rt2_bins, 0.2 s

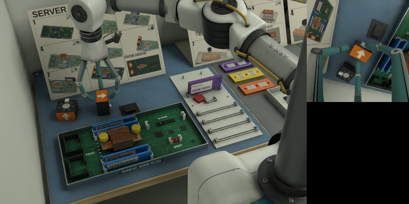R 651 150 904, 0 0 -100, -98 18 0, 55, tips 0 -34 199, 29 17 199, -29 17 199. Camera -167 242 1575, 71 -23 -66, -33 -94 -2

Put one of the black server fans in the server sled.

0 128 128 124 128 128 128 174 128 128 128 128 128 128 128 128 128
